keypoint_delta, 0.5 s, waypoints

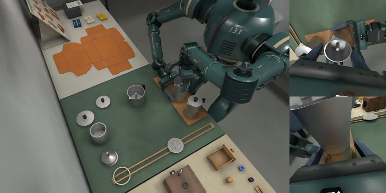R 189 852 616, 55 34 -76, -81 0 -59, 98. L 187 747 616, -1 100 1, -6 -1 100, 91. Base. Camera 1674, 0 82 58, 100 0 0

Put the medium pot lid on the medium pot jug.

R439439551460522483527511527 L503462492493501477506501521 B500500500
